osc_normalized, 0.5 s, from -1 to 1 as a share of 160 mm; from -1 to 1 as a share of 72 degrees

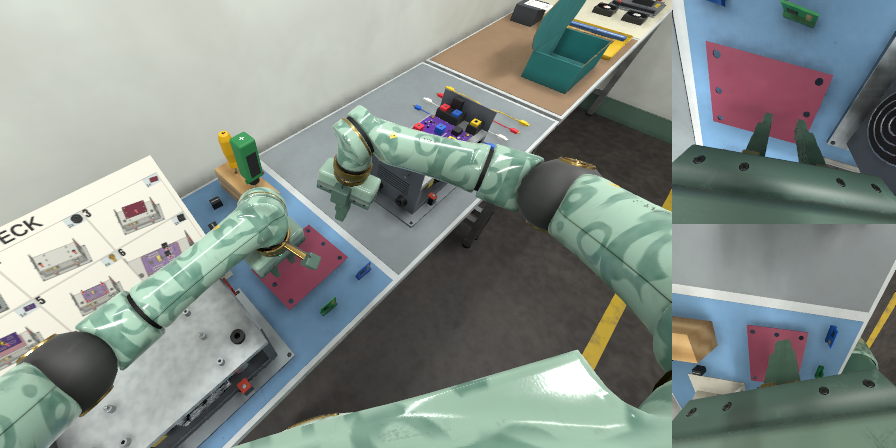R 513 -129 119, 3 13 -99, -64 -76 -12, 0. L 452 15 64, 15 -4 -99, -52 84 -11, 32. Base. Camera 113 -18 645, 58 -14 -80, -24 -97 0

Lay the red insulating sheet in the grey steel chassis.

[0.101, 0.060, -0.362, 0.010, 0.028, -0.223, 1.00, 0.000, 0.000, 0.000, 0.000, 0.000, 0.000, 0.41, 0.000, 0.000, 0.000]
